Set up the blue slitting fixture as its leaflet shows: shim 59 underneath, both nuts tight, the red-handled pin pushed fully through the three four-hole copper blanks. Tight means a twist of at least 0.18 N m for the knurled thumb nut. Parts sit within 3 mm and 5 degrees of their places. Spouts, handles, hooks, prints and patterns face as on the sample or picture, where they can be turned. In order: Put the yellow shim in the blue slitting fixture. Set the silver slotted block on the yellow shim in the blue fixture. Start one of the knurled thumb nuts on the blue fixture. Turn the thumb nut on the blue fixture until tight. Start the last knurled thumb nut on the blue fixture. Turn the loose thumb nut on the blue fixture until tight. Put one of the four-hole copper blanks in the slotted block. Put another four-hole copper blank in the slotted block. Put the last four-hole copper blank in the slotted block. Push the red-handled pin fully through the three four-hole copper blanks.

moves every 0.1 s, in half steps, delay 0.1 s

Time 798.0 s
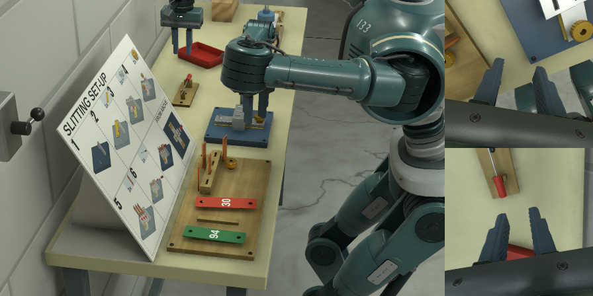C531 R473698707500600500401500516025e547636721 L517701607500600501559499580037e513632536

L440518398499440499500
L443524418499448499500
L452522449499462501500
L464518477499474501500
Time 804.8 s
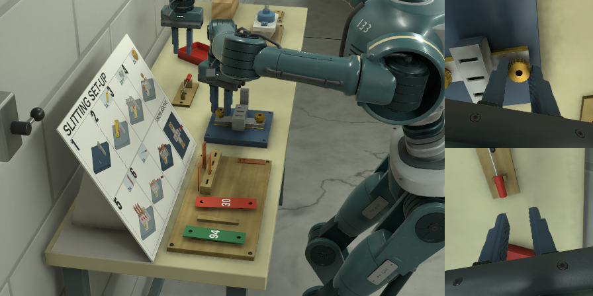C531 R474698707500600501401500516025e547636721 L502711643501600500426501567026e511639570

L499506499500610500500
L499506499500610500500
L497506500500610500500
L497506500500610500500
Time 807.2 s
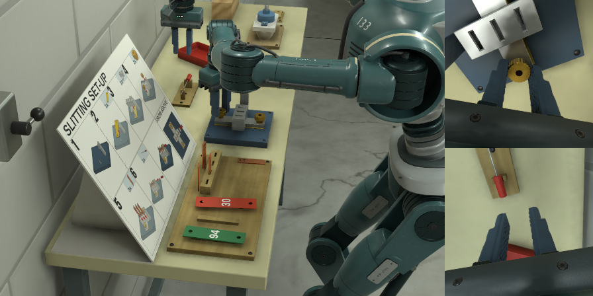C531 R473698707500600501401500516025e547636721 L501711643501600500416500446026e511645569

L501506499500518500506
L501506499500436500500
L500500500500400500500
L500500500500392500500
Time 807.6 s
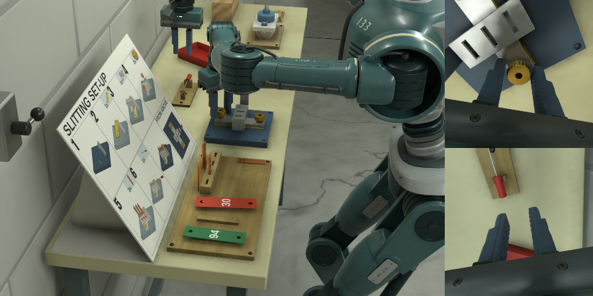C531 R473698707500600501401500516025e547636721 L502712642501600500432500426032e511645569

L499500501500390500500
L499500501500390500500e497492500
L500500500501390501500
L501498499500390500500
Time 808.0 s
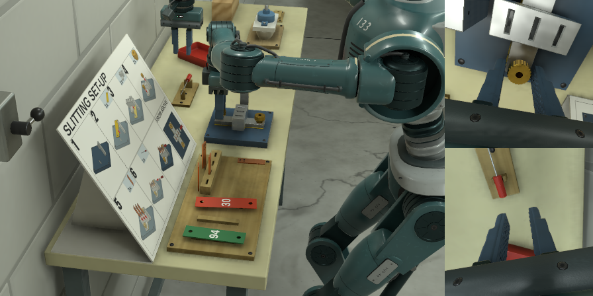C531 R473698707500600501401500516025e547636721 L501712642500600500520500402032e511644569

L501500499500390500500
L500500500500392500500
L500500500500392500500
L500500500500390500500
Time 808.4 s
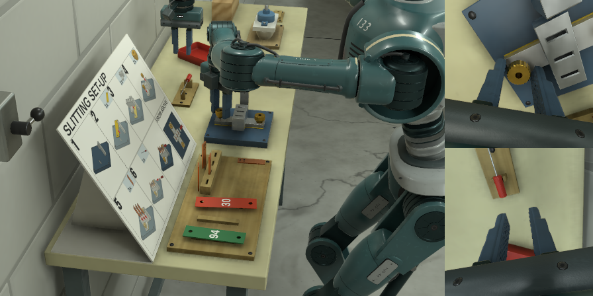C531 R473698707500600501401500516025e547636721 L501712642501600499580499440032e511644569

L500500500500390500500
L500500500500390500500
L500500500500392500500e501490499
L500500500501392501500
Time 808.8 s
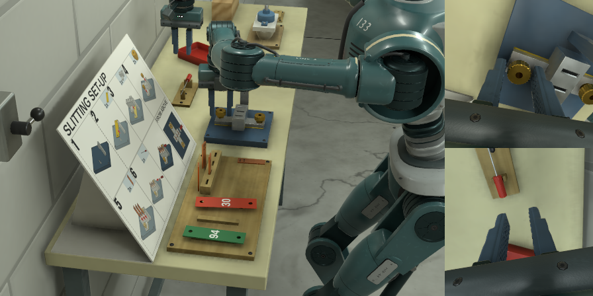C531 R473698707500600501401500516025e547637721 L501712642501600500598499519032e511643569

L501498501500392500500
L500498500500390500500
L500500500500390500500
L500500500500392500500
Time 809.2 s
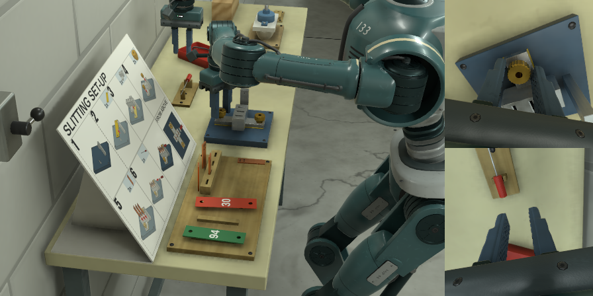C531 R473698707500600500401500516025e547637721 L502711642501600500552500585032e511642569

L500500500500392500500
L500500500500390500500
L500500500500390500500
L499500501500390500500
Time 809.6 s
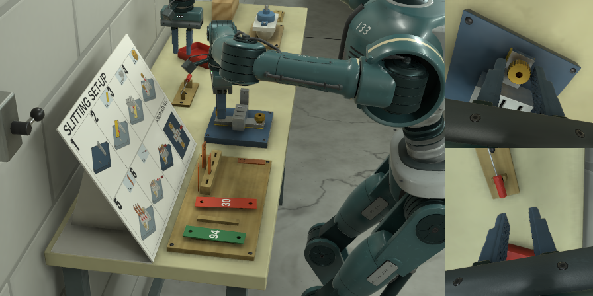C531 R473698707500600501401500516025e547637721 L502711642501600500472501596032e511641570

L499500501500392500500
L500500500500392500500
L501500499500392500500
L500500500500398500500
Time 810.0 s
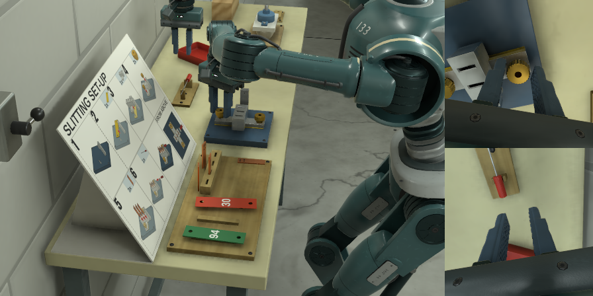C531 R473698707500600501401500516025e547637721 L501711642501600500410501544032e511639570

L500500500500436500500
hold
hold
hold
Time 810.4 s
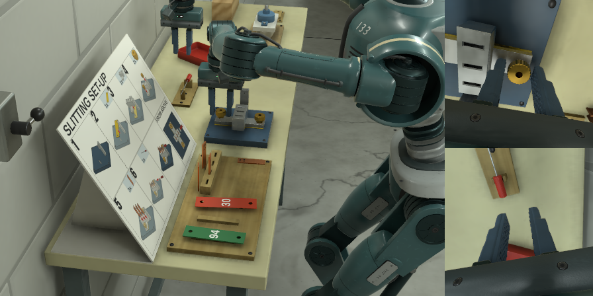C531 R473698707500600501401500516025e547637721 L502711642501600500401501517032e511639570

L500500500500546500488
L500500500500592500500
L500500500500608500500
L500500500500608500500
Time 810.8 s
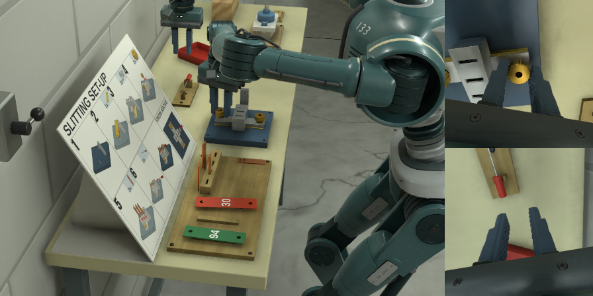C531 R473698707500600501401500516025e547637721 L502711642501600500432501573026e511640570

L500500500500608500493
L500500500500610500504
L500500500500610500500
L500500500500610500500
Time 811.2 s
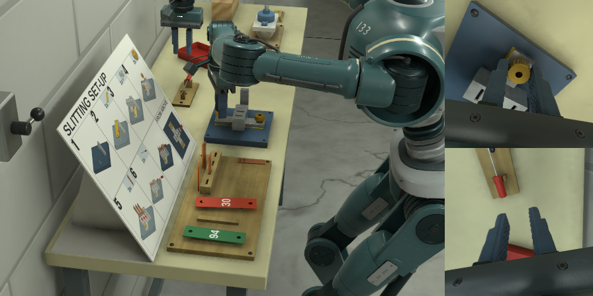C531 R473698707500600501401500516025e547637721 L502711642501600500509500600026e511642569

L500500500500610500500
L500500500500610500500
L500500500500610500500
L499500501500608500500
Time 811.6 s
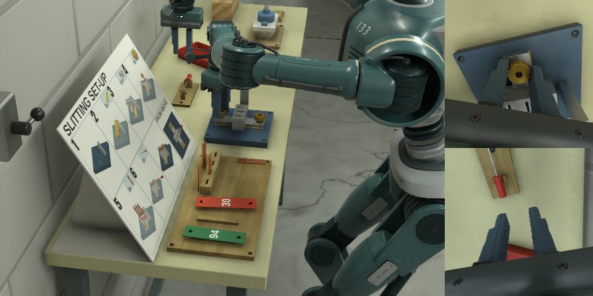C531 R473698707500600501401500516025e547637721 L502711642501600500573499568026e511643569

L499500501500610500500
L499500501500610500500
L500500500500608500500
L500500500500608500500
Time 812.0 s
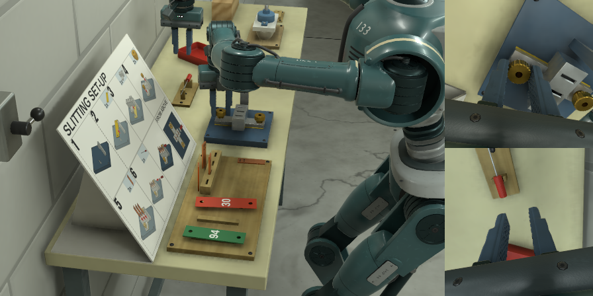C531 R473698707500600501401500516025e547637721 L501711642501600500600499492026e511645569

L500500500500610500500
L500500500500610500500
L500500500500610500500
L500500500500610500500
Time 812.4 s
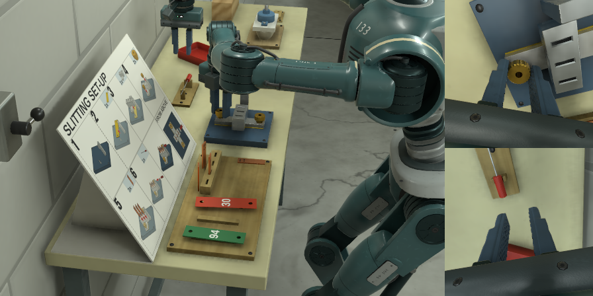C531 R473698707500600501401500516025e547637721 L501712642501600500561499421026e511645569

L500500500500610500500
L500500500500608500500
L500500500500608500500
L500500500500610500500
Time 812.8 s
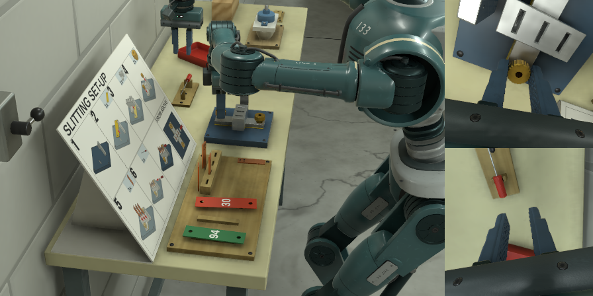C531 R473698707500600501401500516025e547637721 L501712642501600500483500401026e511646569

L500500500500610500500
L500500500500610500500
L500502500500610500500
L500502500500594500510
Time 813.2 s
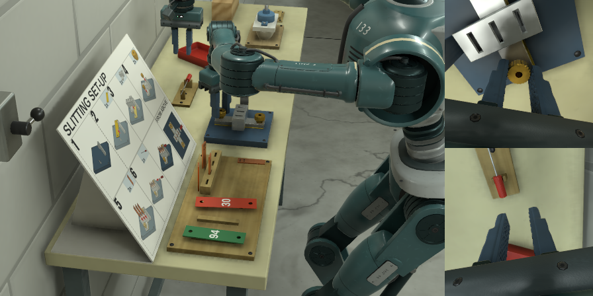C531 R473698707500600501401500516025e547637721 L501712642501600500415500447026e511647569

L500500500500516500507e499494499
L500500500500434500500
L500500500500398500500
L500500500500392500500
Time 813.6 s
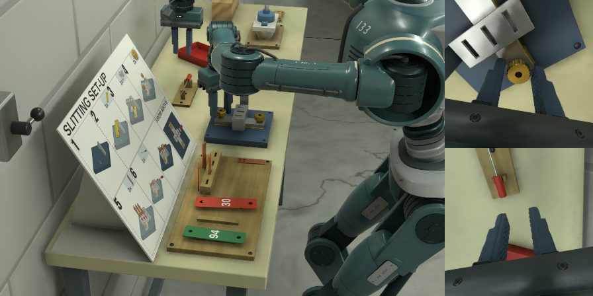C531 R473698707500600501401500516025e547637721 L501712642501600500433500426033e511646569

L500500500500392500500
L500500500500390500500
L500500500500390500500
L500500500501392501500
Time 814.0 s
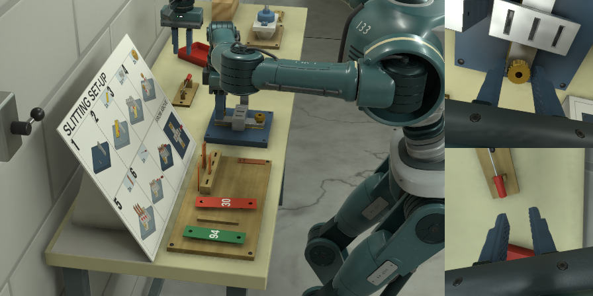C531 R473698707500600501401500516025e547637721 L501712642501600499510499400033e511646569

L500500500501392501500e500492500
L500500500500390500500
L500500500501390499500
L500500500500390500500
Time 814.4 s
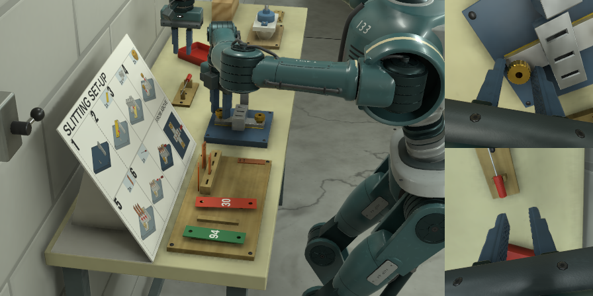C531 R473698707500600501401500516025e547637721 L501712642501600500580499440033e511645569

L500500500500390500500
L500500500500392500500
L500500500500392500500
L500500500500390500500e501488501
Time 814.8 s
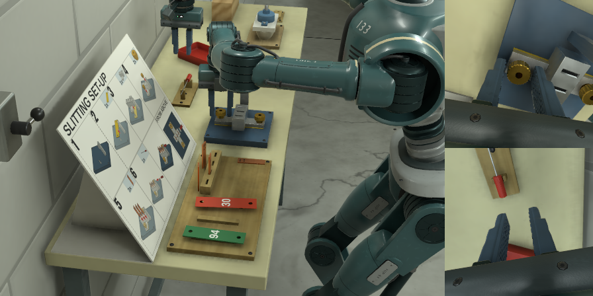C531 R473698707500600501401500516025e547637721 L501712642501600500596499529033e511645569

L500500500500390500500
L500498500500392500500
L500498500500392500500
L500500500500390500500
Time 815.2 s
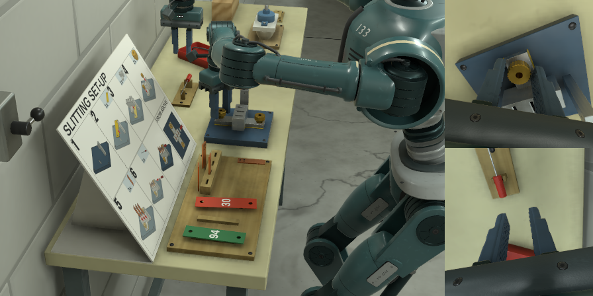C531 R473698707500600500401500516025e547638721 L501712642501600500552500585033e511642569

L499500501500390500500
L500500500500390500500
L500500500500390500500
L500500500500392500500
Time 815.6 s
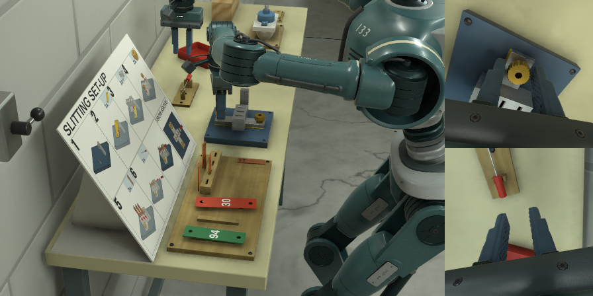C531 R473698707500600501401500516025e547638721 L501712642501600500472500596033e511641570

L501500501500392500500
L501500501500392500500
L500500500500390500500
L499500499500398500500
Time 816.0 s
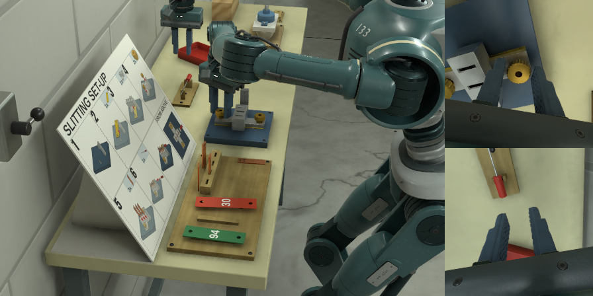C531 R473698707500600501401500516025e547638721 L501712643501600500410501544033e511640570

L500500500500438500500
L500500500501478499500
hold
L500500500500500500500
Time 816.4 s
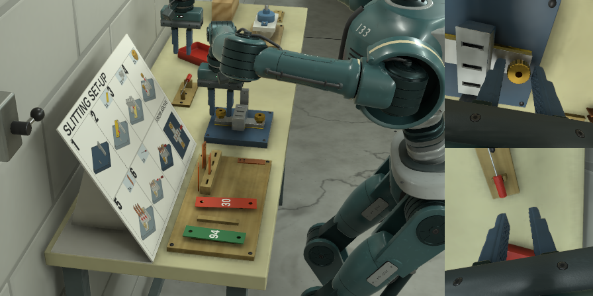C531 R473698707500600501401500516025e547638721 L501712642501600500401501517033e511639570

hold
L500500500500508500487
L500500500500546500500
L500500500500588500500
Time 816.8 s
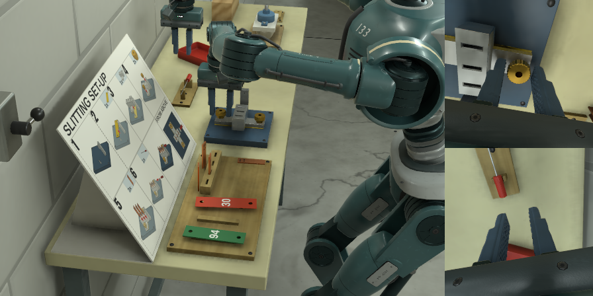C531 R473698707500600501401500516025e547638721 L502712642501600500405501531026e511640570

L500500500500606500500
L500500500500608500500
L499500499500610500494
L499500499500610500500
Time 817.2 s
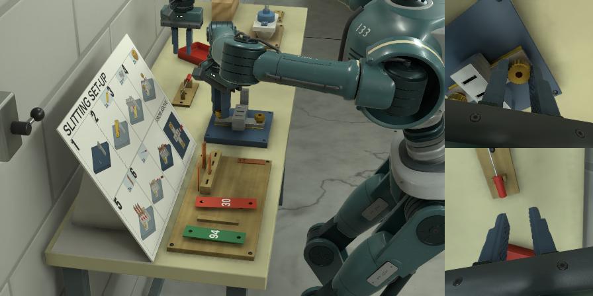C531 R473698707500600501401500516025e547638721 L502712642501600500468501595026e511642570

L500500500500608500500
L499500501501608501500
L499500501501610501500
L499500501500610500500
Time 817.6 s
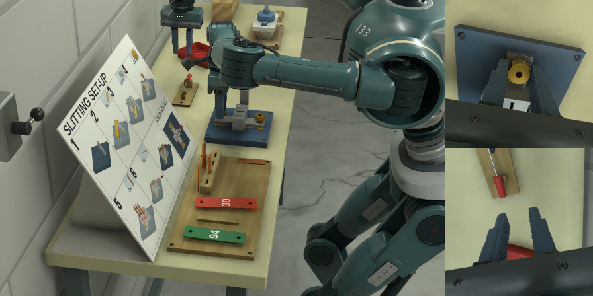C531 R473698707500600501401500516025e547638721 L502712642501600500539500592026e511643569

L499500501500608500500
L499500501501608501500
L499500501501610501500
L499500501500610500500
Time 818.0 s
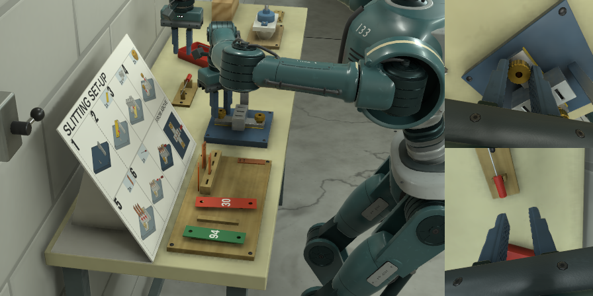C531 R473698707500600501401500516025e547638721 L502712642501600499594499533026e511645569

L499500501500610500500
L499500501501610501500
L499500501500608500500
L499500501500608500500
